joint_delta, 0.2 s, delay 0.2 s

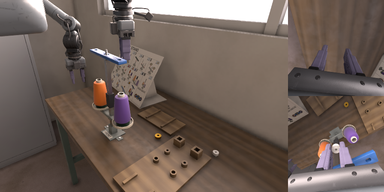R joints 110 12 -107 120 -69 11 35, 346 -15 345, 0 0 -100, -32 -95 0, 21. L joints 81 76 -123 120 -53 -22 30, 283 382 131, 0 0 -100, 99 -13 0, 42. Torso joints 513. Base. Camera -9 -592 528, 54 70 -46, 80 -61 1

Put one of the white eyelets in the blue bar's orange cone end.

R569392573470500594655479 L500500500500501500499500 B500500500
